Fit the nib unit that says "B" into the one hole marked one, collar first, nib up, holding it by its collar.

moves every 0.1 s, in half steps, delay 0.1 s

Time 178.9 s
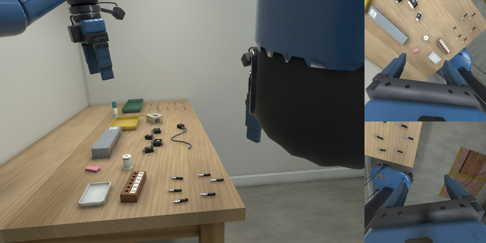C517 R546544364503599511585492552094e523507283 L447514402505599515558510419094e425486321

hold
R500504500 L500502500
R500514500e500514500 L500512500e500514500
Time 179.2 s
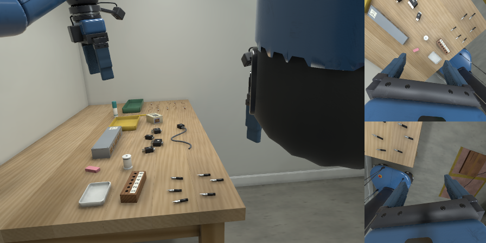C517 R546544364503599511585492552094e523507283 L448514402505599515558510419094e425486321

R500526498e500530500 L500526500e500530500
R500538498e500540500 L500540500e500540500
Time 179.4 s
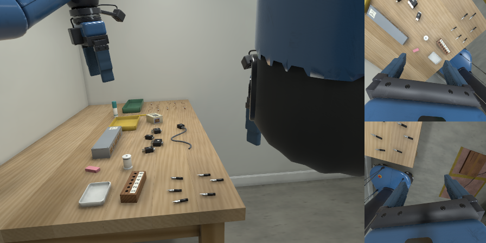C517 R546547364503599511585492552094e523508283 L447516402505599515558510419094e425487321

R500546500e500542498 L500548500e500542498
R500550500e500542498 L500550500e499544496
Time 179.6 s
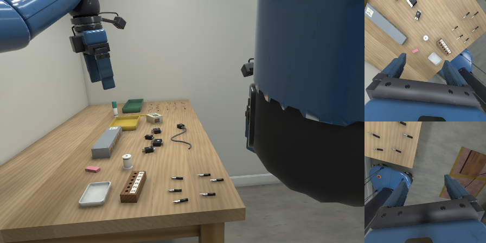C517 R546550364503599511585492552094e523512283 L447520402505599515558510419094e425492321

R500548500e500542498 L500546500e500542498
R500542500e500542500 L500542498e500542500
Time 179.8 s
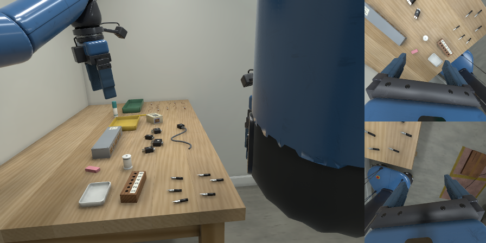C517 R546557364503599511585492552094e523517283 L448527402505599515558510419094e425497321

R500540500e500542500 L500540498e500542500
R500538500e500540500 L500538500e500540500
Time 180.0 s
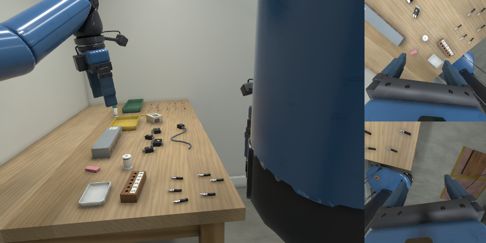C517 R546561364503599511585492552094e523521283 L447531402505599515558510419094e425501321

R500538500e500540500 L500538500e500540500
R500538500e500540500 L500538500e500540500
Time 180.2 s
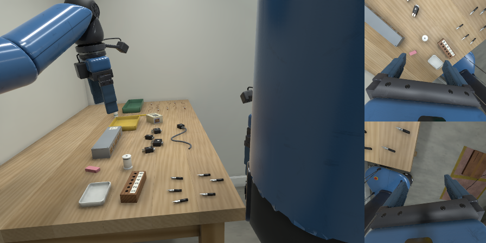C517 R546566364503599511585492552094e523526283 L447536402505599515558510419094e425506321

R500538500e500540500 L500538500e500540500
R500540500e500540500 L500540500e500540500
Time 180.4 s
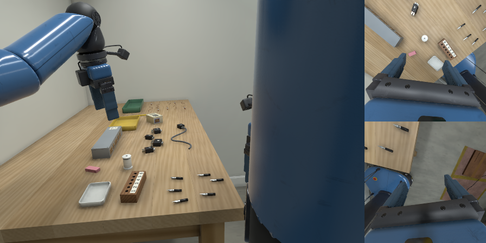C517 R546571364503599511585492552094e523530283 L447540402505599515558510419094e425510321

R500538498e500540500 L500538498e500540500
R500536498e500540500 L500536498e500540500
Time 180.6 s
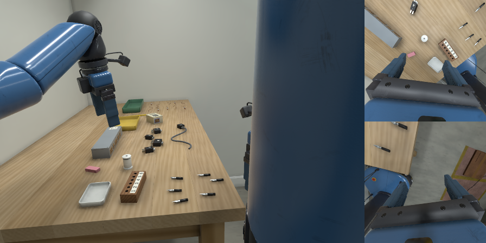C517 R546574364503599511585492552094e523535283 L448544402505599515558510419094e425515321

R500528500e500540502 L500528500e501538504
R500516500e501528504 L500516500e501526504
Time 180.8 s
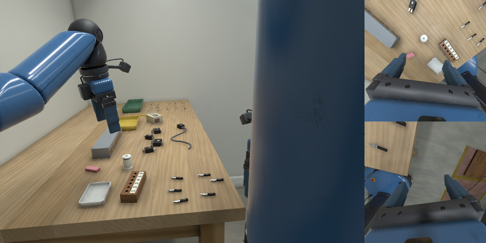C517 R546579364503599511585492552094e523539283 L447549401505599515558509419094e425519321

hold
hold
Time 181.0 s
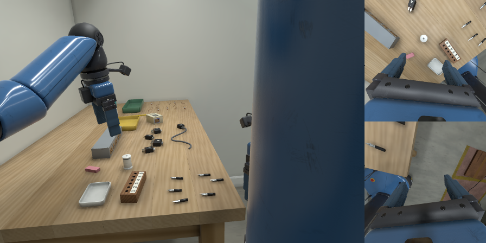C517 R546580364503599511585492552094e523543283 L447550402505599515558509419094e425523321

hold
hold
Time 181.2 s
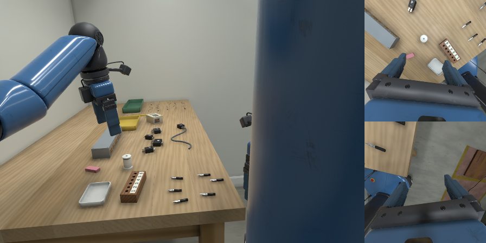C517 R546580364503599511585492552094e523543284 L447550402505599515558510419094e425522321

hold
L500502500
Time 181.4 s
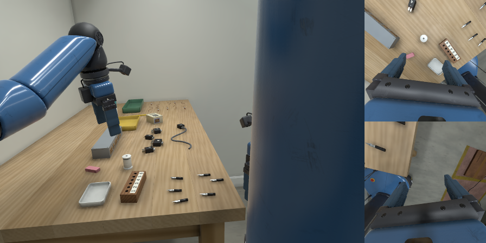C517 R546580364503599511585492552094e523543284 L447550401505599515558510419094e425522321

R500498500e500508502 L500510500e500510500
Re501518506 L500520500e500520500
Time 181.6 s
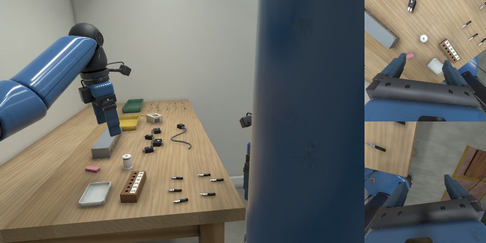C517 R546580364503599511585492552094e523543283 L447550402505599515558510419094e425522321

Re503526508 L500526500e500528500
Re503528510 L500528500e500530500
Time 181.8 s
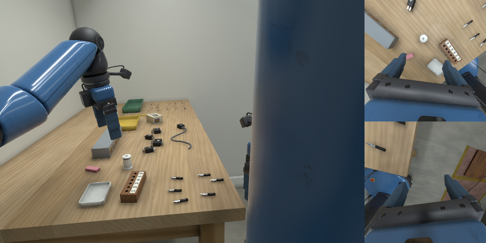C517 R546580364503599511585492552094e523545284 L447552402505599515558510419094e425525321

R500500500e503528510 L500528500e500530500
Re503522508 L500522500e500524500
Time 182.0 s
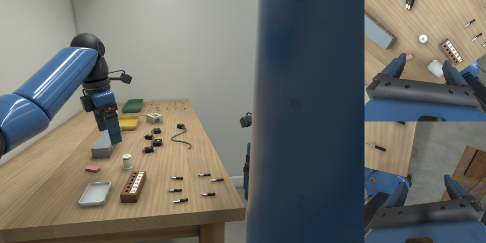C517 R546580364503599511585492552094e523548285 L447556402505599515558510419094e425528321

R500500500 L500514500e500516500
hold
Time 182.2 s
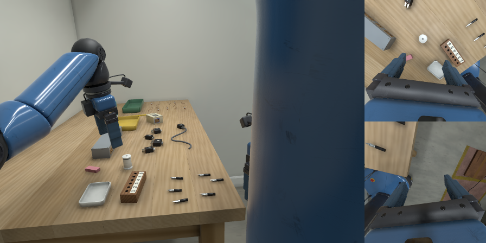C517 R546580364503599511585492552094e524550286 L447558402505599515558509419094e425531321

hold
hold
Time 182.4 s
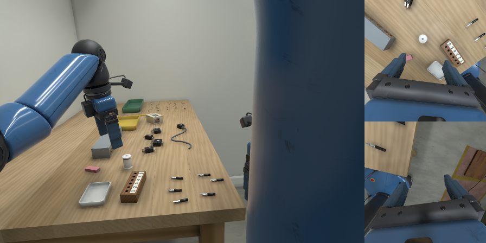C517 R546580364503599511585492552094e524551286 L447559402505599515558510419094e425532321

hold
L520504497501504494460
L542510494504508485460
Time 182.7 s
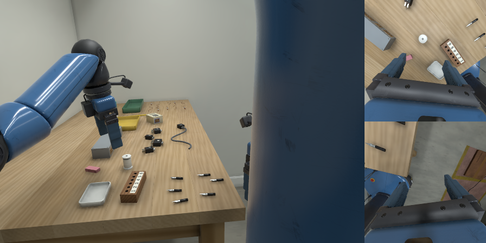C517 R546580364503599511585492552094e524551286 L447559402505599515558510419094e425531321

L565514489505512479460
R500500500 L583516487506516473460
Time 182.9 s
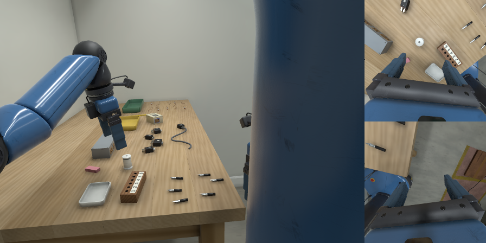C517 R546580364503599511585492552094e524551286 L452560401510598516556508418090e426532320

L589516486508518469460
L591516488510518468460
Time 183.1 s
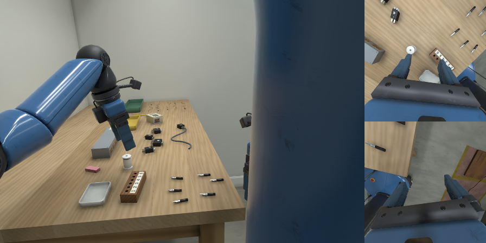C517 R546580364503599511585492552094e524551286 L461562400521596517552504415061e427534318

L593514485508518469500
L593512485508518469500
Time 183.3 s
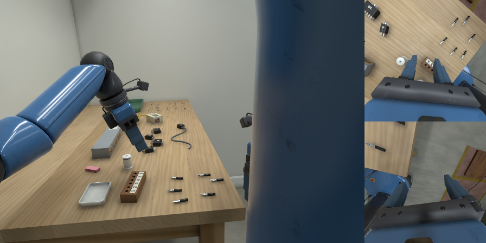C517 R546580364503599511585492552094e524551286 L471564398533592519546501411035e427535316

L591512486508518469500
L589512486508518469500
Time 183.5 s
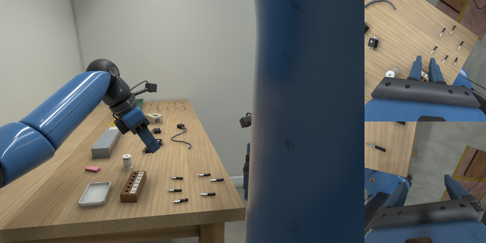C517 R546580364503599511585492552094e524551286 L481565397545587519540499408021e428536314

L589510484510518468500
L587510484510518468500
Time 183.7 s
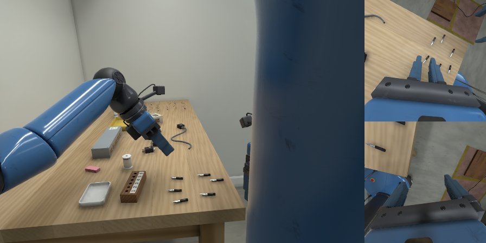C517 R546580364503599511585492552094e524551286 L489566395553583518535497406021e429537313

L583512485508518467500
L581514487508518467500
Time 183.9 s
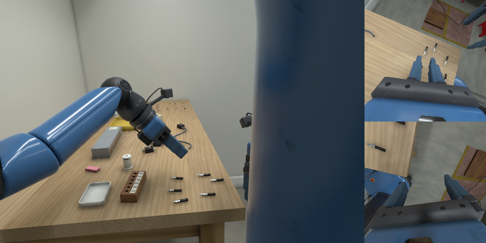C517 R546580364503599511585492552094e524551286 L498567394564575516528497404021e431537312

L575518488508518469500
L567520487508518471500
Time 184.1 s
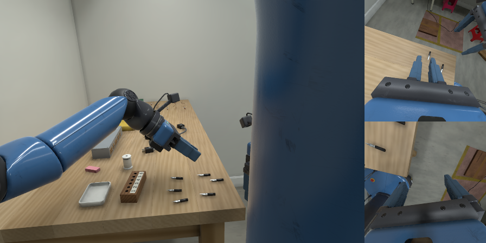C517 R546580364503599511585492552094e524551286 L510569392575564513519496402021e432537312

L553524489508514473500
L537526493507512477500
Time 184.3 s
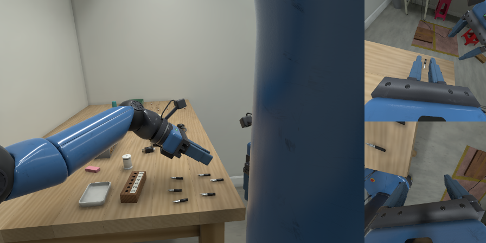C517 R546580364503599511585492552094e524551286 L516571391581558510514497401021e434535313

L520524495504508485500
L508520499503504492500
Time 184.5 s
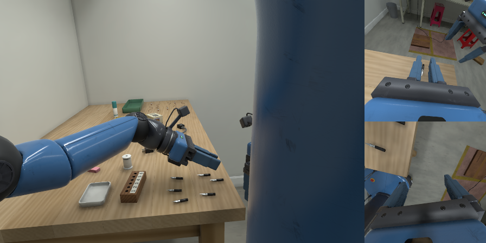C517 R546580364503599511585492552094e524551286 L522574389588547506507499400021e435534315

L502512500
hold
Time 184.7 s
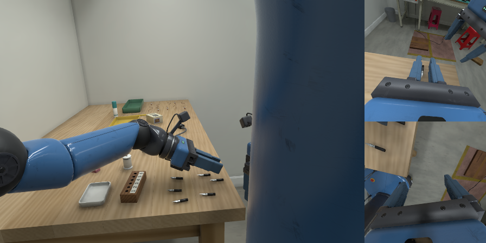C517 R546580364503599511585492552094e524551286 L523577389589544505506500400021e436532316

hold
hold
hold
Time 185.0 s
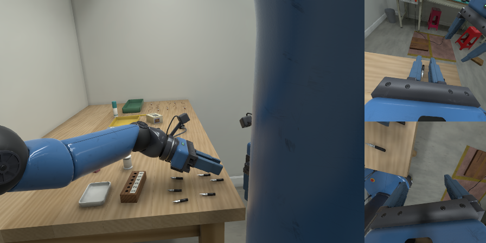C517 R546580364503599511585492552094e524551286 L523577389590544505506500400021e436532317

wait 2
L500510498500500500497
L500520498500502498496
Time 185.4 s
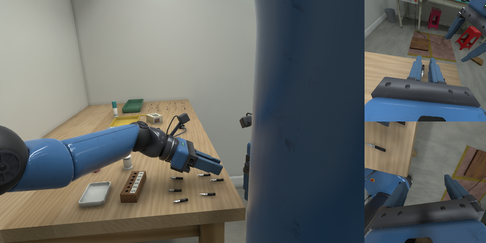C517 R546580364503599511585492552094e524551286 L523578389590544505506500400021e436532317

L500522500
L500522502500500500500
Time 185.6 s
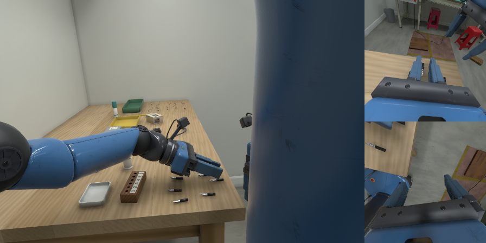C517 R546580364503599511585492552094e524551286 L523580389590544504505500400021e436531317

L500520500
L500514500500500500497
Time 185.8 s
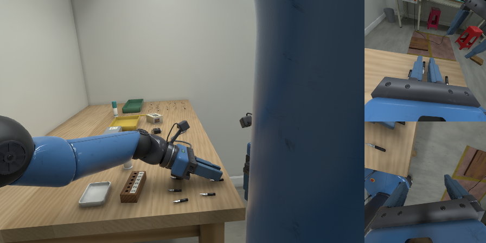C517 R546580364503599511585492552094e524551286 L523582389590543504505500400017e437530319

L500508500
L500506500
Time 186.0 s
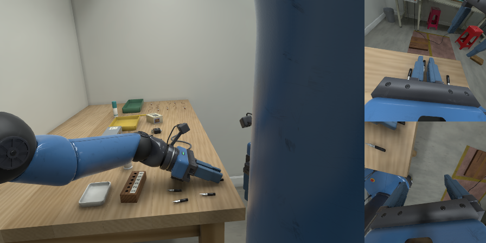C517 R546580364503599511585492552094e524551286 L523584389590543504505500400014e437529320

hold
hold
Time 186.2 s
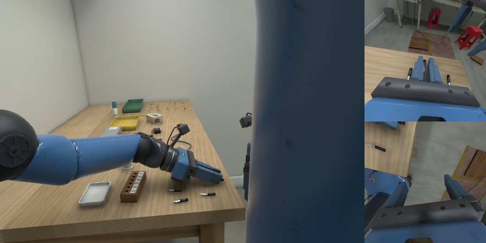C517 R546580364503599511585492552094e524551286 L523585389590543504505500400014e437528320

L500500500500500500497
hold
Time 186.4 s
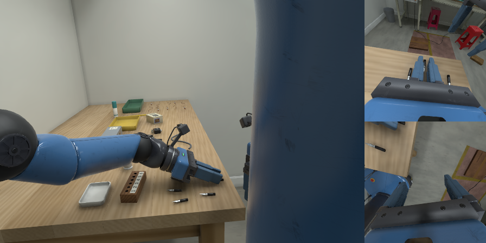C517 R546580364503599511585492552094e524551286 L523585389590543504505500400011e437528320

L500500498500500500497
hold
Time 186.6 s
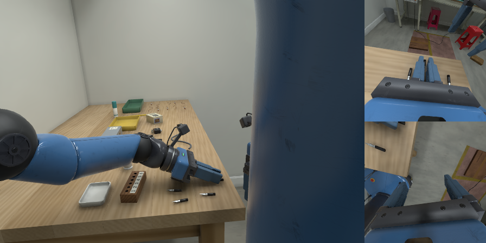C517 R546580364503599511585492552094e524551286 L523585389590543504505500400011e437528320

L500500500500500500497
hold
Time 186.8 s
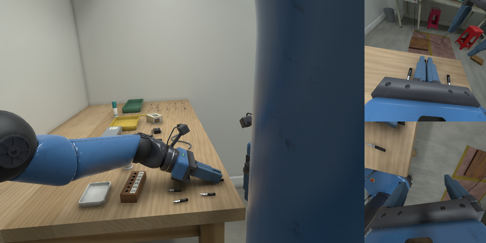C517 R546580364503599511585492552094e524551286 L523585389590543504505500400007e437529320

hold
L500500500500500502508
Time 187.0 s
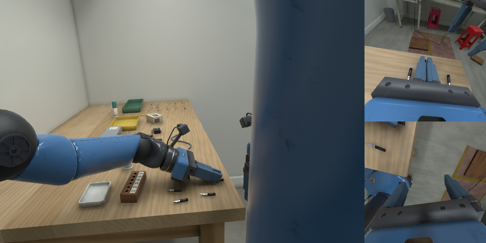C517 R546580364503599511585492552094e524551286 L523585389590543504505500400006e437528320

hold
L500500498500500500500
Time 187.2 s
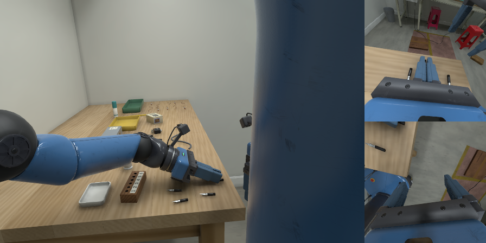C517 R546580364503599511585492552094e524551286 L523585389590544504505500400006e437528320

hold
hold
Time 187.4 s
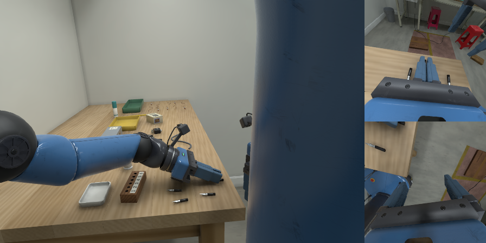C517 R546580364503599511585492552094e524551286 L523585389590543505505500400006e437529320

L500500500
L500500500500500500508
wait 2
L498488500
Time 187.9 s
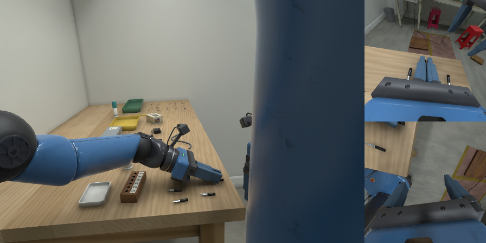C517 R546580364503599511585492552094e524551286 L523585389590543504505500400006e437529320

L496476499503504504500
L490466497507508507500
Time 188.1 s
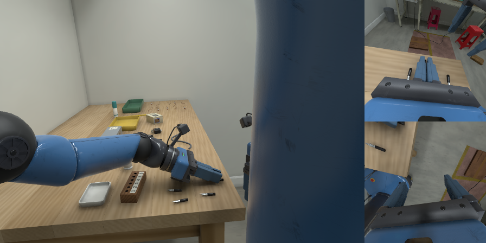C517 R546580364503599511585492552094e524551286 L523584389590544504505500400006e437529319

L481460495514514512500
L473464492516518516500
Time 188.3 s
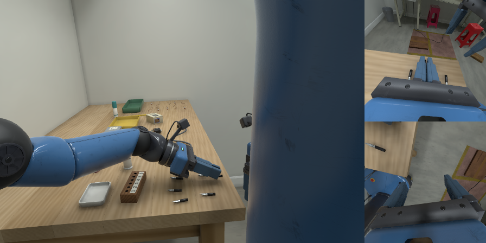C517 R546580364503599511585492552094e524551286 L522580389589546503502503400006e436531318

L466468490519520520500
L464476489519522522500
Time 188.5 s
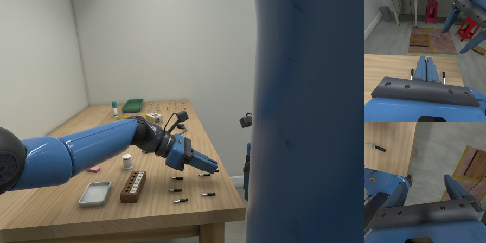C517 R546580364503599511585492552094e524551286 L520577388587550501497508400006e435533316

L464480489521522521500
L464484489521522519500
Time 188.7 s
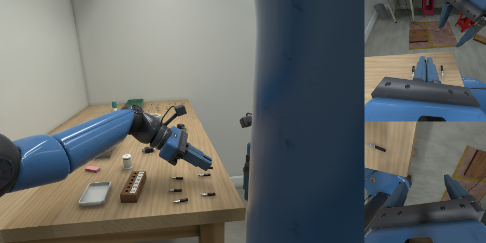C517 R546580364503599511585492552094e524551286 L515573387581558498486516402006e433534316

L464486487519522520500
L462488487519522522500
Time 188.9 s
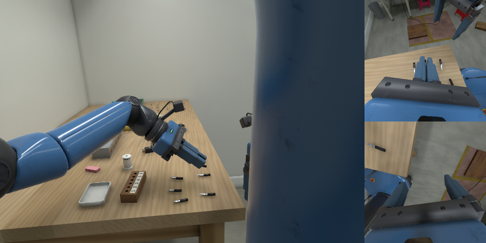C517 R546580364503599511585492552094e524551286 L511571386576564497477523405006e433535315

L462490487521524521500
L462492487521524521500
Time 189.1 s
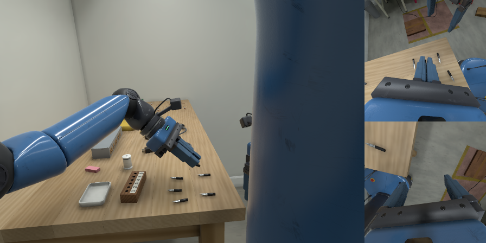C517 R546580364503599511585492552094e524551286 L507570385572569496470526408006e432535314

L462492489519522522500
L462494487519522522500
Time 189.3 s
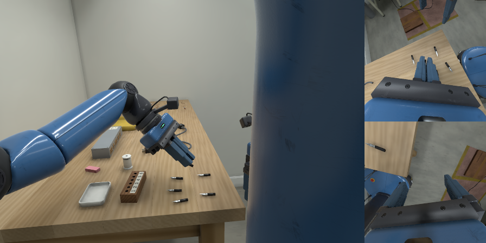C517 R546580364503599511585492552094e524551286 L502569383564576496457532415006e432536313

L462496487521522521500
L462496487521522521500
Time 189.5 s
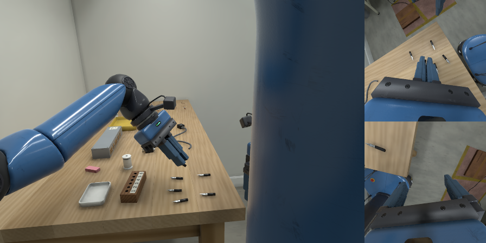C517 R546580364503599511585492552094e524551286 L498569382558582497448534422006e432537312

L462496487519522522500
L462498487519522522500
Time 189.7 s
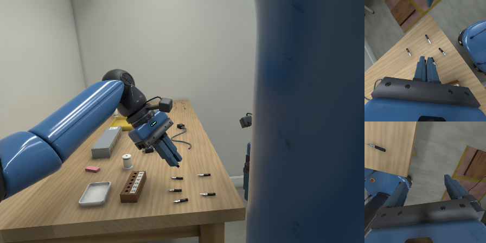C517 R546580364503599511585492552094e524551286 L493568380551586499439536430006e431538311

L462500487521522519500
L464500487521522519500
